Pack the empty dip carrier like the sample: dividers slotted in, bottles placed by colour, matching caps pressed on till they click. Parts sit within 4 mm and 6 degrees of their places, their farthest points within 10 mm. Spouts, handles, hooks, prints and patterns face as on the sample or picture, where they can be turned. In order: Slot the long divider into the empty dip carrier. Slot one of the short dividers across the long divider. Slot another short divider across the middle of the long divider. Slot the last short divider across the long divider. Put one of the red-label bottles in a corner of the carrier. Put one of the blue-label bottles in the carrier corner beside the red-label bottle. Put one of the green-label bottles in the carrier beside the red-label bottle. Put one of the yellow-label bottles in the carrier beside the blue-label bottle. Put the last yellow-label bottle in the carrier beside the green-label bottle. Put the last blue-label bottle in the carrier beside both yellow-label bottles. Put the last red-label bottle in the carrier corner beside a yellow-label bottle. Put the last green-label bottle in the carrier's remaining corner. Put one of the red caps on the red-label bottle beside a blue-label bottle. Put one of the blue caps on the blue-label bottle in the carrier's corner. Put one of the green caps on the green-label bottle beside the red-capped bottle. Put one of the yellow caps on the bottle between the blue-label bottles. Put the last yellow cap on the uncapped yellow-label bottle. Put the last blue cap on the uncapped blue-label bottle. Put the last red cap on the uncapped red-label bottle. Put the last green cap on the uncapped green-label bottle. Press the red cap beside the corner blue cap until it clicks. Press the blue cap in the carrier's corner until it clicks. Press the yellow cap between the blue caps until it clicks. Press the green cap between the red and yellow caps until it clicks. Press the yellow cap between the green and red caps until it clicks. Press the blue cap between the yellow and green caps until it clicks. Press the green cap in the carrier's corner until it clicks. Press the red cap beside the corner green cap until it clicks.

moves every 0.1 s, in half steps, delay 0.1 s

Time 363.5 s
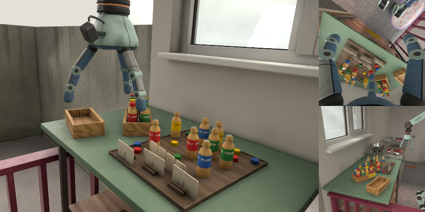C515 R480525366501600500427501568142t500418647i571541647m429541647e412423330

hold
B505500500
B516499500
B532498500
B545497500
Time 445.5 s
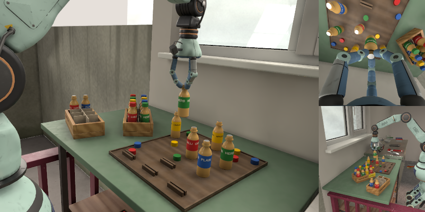C515 R521531452501600500455500590012t500484646i511506646m487507646e468442389

R403500542500510503500t500511495i488491493m512492493
R405498541500510503500
R405500541501508501500
R403500542500508500500i489492493m511492493
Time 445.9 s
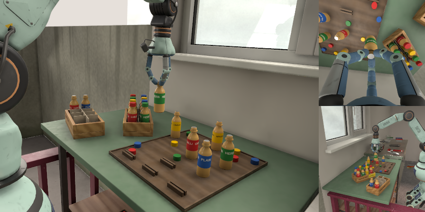C515 R501531461501600500462500593012t500484646i511506646m487507646e459439391

R402498544500510500500t500512494i487491492m513491492
R403498542500510503500t500511495i489492493m511492494
R402500541500510503500t500512494i487490492m513491492
R405500541500510500500i488491493m512492493
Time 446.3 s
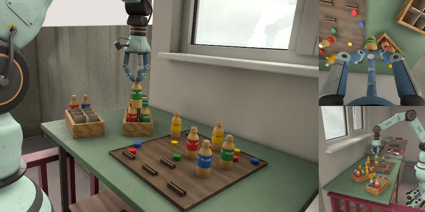C515 R479531471501600500469500595012t500484646i511506646m487506646e452438394

R403500542500510500500t500511495i489491493m511492493
R403500542501510501500
R403500542501510501500
R405498541501508501500t500512494m512492493
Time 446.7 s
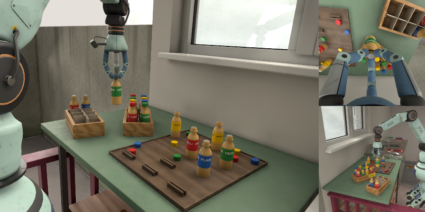C515 R458531480501600500476500597012t500484646i511506646m487506646e445440398

R405498541500508503500t500511494m511493493
R403500542499510501500
R402502544500510500500t500512494m512492493
R403510542501510501500t500511495m511492494
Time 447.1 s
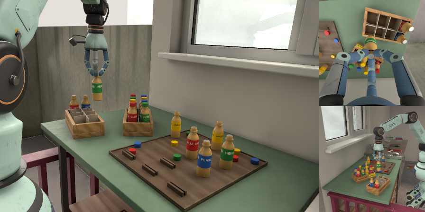C515 R437531489501600500484500599013t500484646i511506646m487506646e437443405

R409520539501508501500
R421536534501508501500t500513494i488490492m513491493
R438550528501506501500t500512494m512492493
R463554518
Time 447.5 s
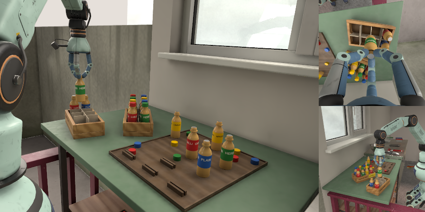C515 R419537498501600500490500599012t500483646i511506646m487506646e429450413

R483546507500502500500t500511495i490491494m510493494
R497526500
hold
R500502500501500501500i489492493
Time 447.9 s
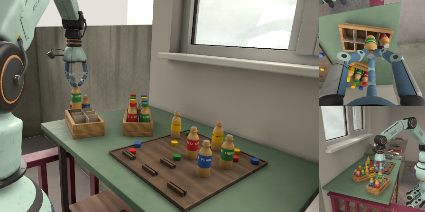C515 R415545499501600500491500600013t500483646i511506647m487506646e426455417

R500500500
hold
hold
hold
R500508503502494504500
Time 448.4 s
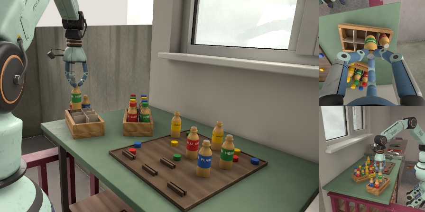C515 R415545499500600501491499600013t500483646i511506646m487506646e426455417

R500518503503488505500
R501532501502492504500
R500544500
R499554501
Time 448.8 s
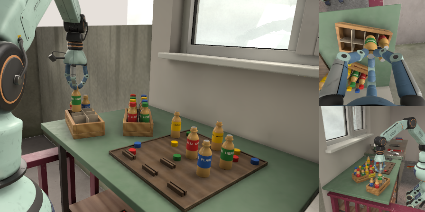C515 R415550500497600502486498599013t500483646i511506646m487506646e427457419

R499554501
R500542500
R500526500
R499512499
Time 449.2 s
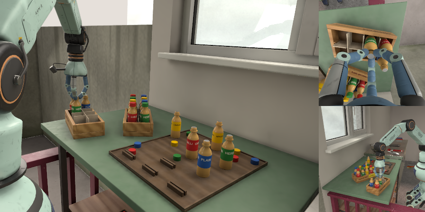C515 R415559500497600502486498599013t500483646i511506646m487506646e427460421

R500504500t500512494i490491493m510492494
R500504500t500513493i488490492m511491493
Rt500515493i486489491m513490492
Rt500512494i489491493m511492493
Rt500504498i496497498m504497498
R500502500t500499500i501501500m499501500
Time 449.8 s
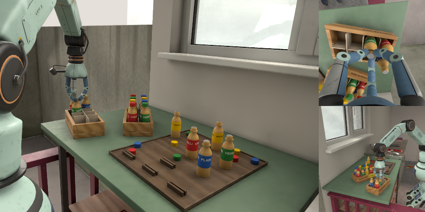C515 R415560500497600502486497599013t500483646i512506646m487506646e427460421

Rt500497500i503502500m497502500
Rt500495500i504503500m495503500
R500498500t500493500i509505500m493504500
R500492500t500493500i507505500
R500476500t500499500
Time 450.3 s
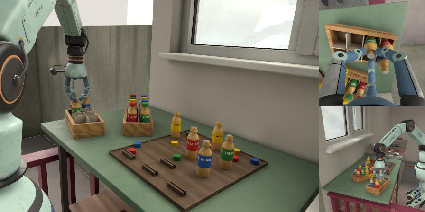C515 R415560500497600502486498599026t500477646i517509646m482509646e427460421

R503458500i501501500
R515442498500502500500m500501500
R534434495500506500500
R565446491499512499500
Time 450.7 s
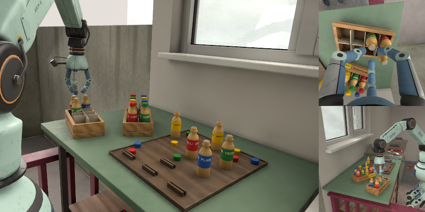C515 R417550499497600502487498599030t500477646i520511646m480511646e428457419

R591462485499516499500
R605478484499520499500
R609492482499522499500
R611500484499520499500
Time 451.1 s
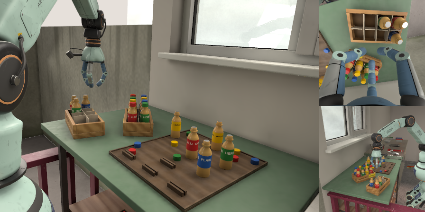C515 R437543496498600502500498600030t500477646i520511646m480511646e435451414

R611502484499520499500
R612502482499522499500
R609502482499520499500
R609502482499520499500
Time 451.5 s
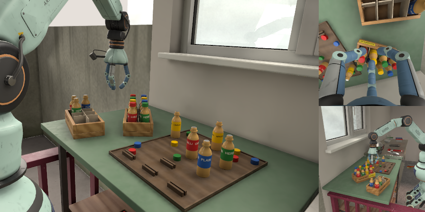C515 R464543492499600501517499598030t500477646i520511646m480511646e448451411

R611504484499522499500
R610504485500522497500
R611504484500520497500
R609502482500520497500
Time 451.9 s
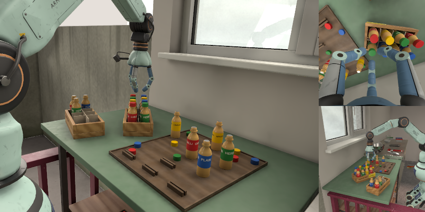C515 R485544488499600501531499595030t500477646i520511646m480511646e455454411

R612504482499520499500
R609512482499520499500
R605520484501520499500
R593536486501518499500
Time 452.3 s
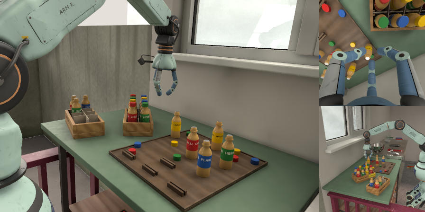C515 R509546484500600500545500589030t500477646i520511646m480511646e466460411

R576552490500514497500
R546556493500510497500
R520550496
R504530498
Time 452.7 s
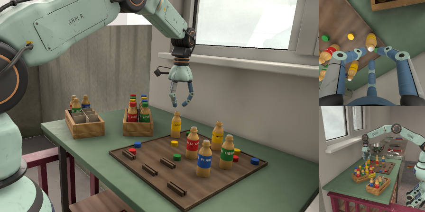C515 R523556482500600500554500584030t500477646i520511646m480511646e475470413

hold
hold
hold
R499514499t500504500i496498500m503498500
R498526496
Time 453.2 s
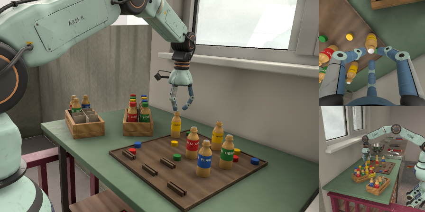C515 R523559482501600500553499585030t500477646i520511646m480511646e476471413

R500526497i496498500
R500516500500502500500t500504500i496498500m503498500
R500508500t500504500i496498500m503498500
R500502500500500500500i496498500m503498500
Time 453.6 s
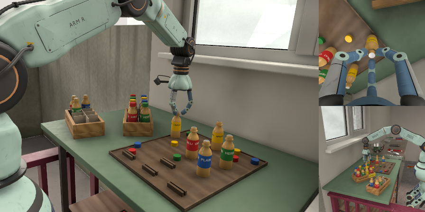C515 R523564481501600500554499584021t500481646i516509646m483510646e476472414

Rt500499500i501500500m504498500
R500502500
Rm504498501
Rm501499500
Rt500505498i492496497m506497497
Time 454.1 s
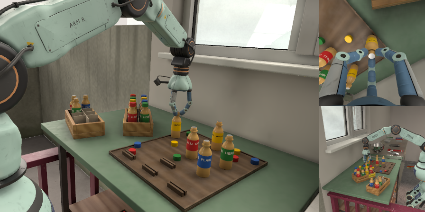C515 R523564481501600500554499584017t500482646i515509647m488507647e476472414

R500498500t500506498
R500478500
R500452500t500505498i493496497m506497497
R500424500t500506498i493495496m507496496
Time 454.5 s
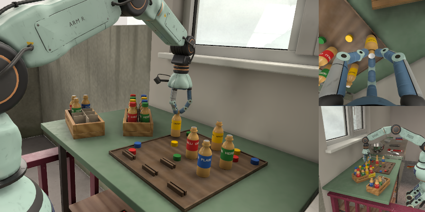C515 R523559481501600500554499584014t500483646i513508646m488506646e475470413

R499406501t500507497i492494495m508495495
R488396505500496500500i491493495m509495495
R472402507499492501500t500508496i490493494m510495494
R448418513499488501500t500509496i489493494m511494494
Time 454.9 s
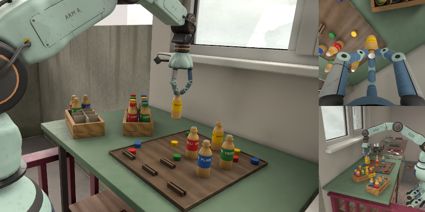C515 R521541482501600501552499585013t500484646i513508646m489506645e473465411

R426436520500482500500t500510495i488492493m511494493
R408460522500478500500t500511495i486491492m512493493
R401478521499476501500m513492492
R398492524499474501500t500509496i488492493m510494494
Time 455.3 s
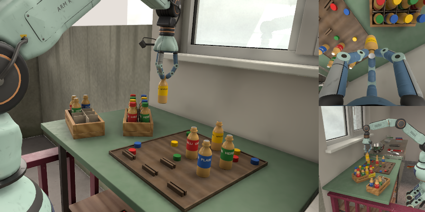C515 R504529486501600500540499592013t500484646i513508646m489506645e465457410

R397498526500474500500t500510496m511494494
R398500524500474500500t500509496m510494494
R397498523500474500500
R397500523499476501500
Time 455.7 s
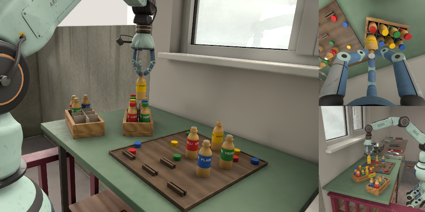C515 R479528492501600500519500598013t500484646i513508646m489506645e453452410

R397498526500476503500
R397498526501474501500
R398500524500474500500
R398500524500474500500
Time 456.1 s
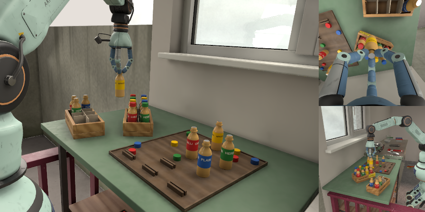C515 R459528497501600500502500600013t500484646i513508646m489506645e446451412

R398504524500474503500
R399514523500476503500
R402528523500476500500
R419548519500480500500
